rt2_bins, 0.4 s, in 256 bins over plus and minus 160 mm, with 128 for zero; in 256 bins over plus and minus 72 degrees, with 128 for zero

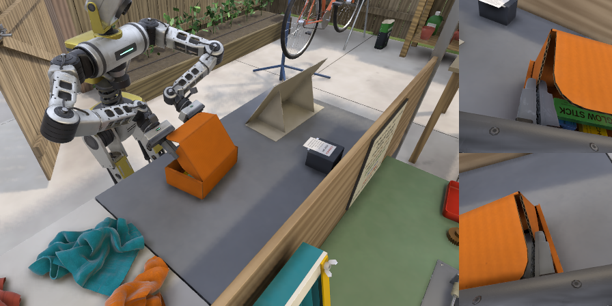R 441 -198 957, 81 -13 -57, -18 -98 -4, 2. L 453 27 943, 91 -7 -41, -5 -100 5, 2. Base. Camera 972 -863 1659, -34 69 -64, 90 44 0

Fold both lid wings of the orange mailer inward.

0 112 130 97 123 93 130 254 118 130 101 127 99 125 255 128 128 128
